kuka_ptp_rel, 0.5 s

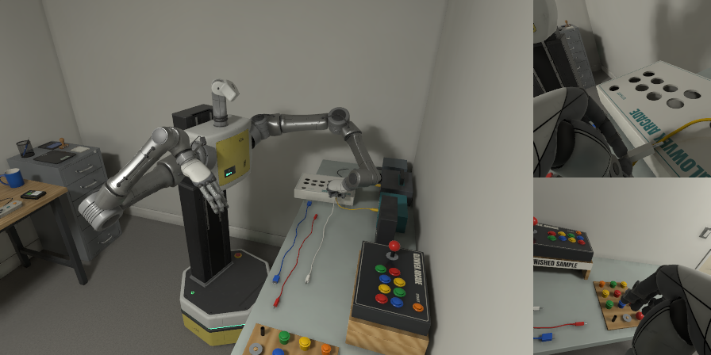R joints 4 84 49 131 -92 101 -121, 381 -382 333, 18 18 -97, 94 -33 11, 104, tips 9 -10 133, 25 112 135, 7 113 135, -11 113 131. L joints 91 49 -113 78 -57 102 50, 518 284 71, -10 41 -90, 99 12 -5, 0, tips 18 -42 122, 19 -60 123, 7 -48 69, -11 -46 62. Torso joints 642. Base. Camera 1080 -1024 904, -53 71 -47, 80 60 -1

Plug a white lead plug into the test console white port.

R: PTP_REL {A1 -0.12, A2 -0.23, A3 0.05, A4 0.14, A5 -0.13, A6 0.02, A7 -0.06}
L: PTP_REL {A1 4.27, A2 0.51, A3 -7.35, A4 0.22, A5 -10.28, A6 2.59, A7 -21.34}
L: SET_thumb({thumb_x 1.0, thumb_y -4.5, thumb_z -1.6})
L: SET_index({index_x 1.8, index_y 4.1, index_z -1.6})
L: SET_middle({middle_x 0.0, middle_y -1.2, middle_z -0.6})
SET_torso({t1 1.3})
